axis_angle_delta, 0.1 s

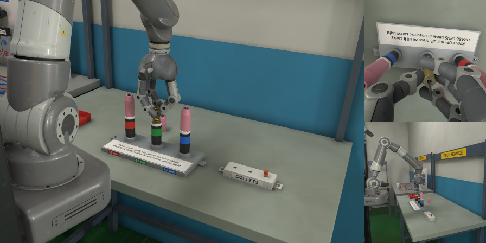R 491 105 147, -1 1 -100, -25 97 1, 14, tips 0 -13 174, 30 -2 171, 0 25 179, -30 0 171. Camera -243 -601 570, 70 58 -41, 65 -76 3

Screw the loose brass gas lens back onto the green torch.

position: -0.2 0.2 0.1; rotation: -0.02 -0.01 -1.00 24.3; gripper: 0.0; thumb: 0.0 1.9 -0.9; index: 0.0 0.4 0.2; middle: 0.0 -2.4 -0.7; ring: 0.0 0.4 0.3
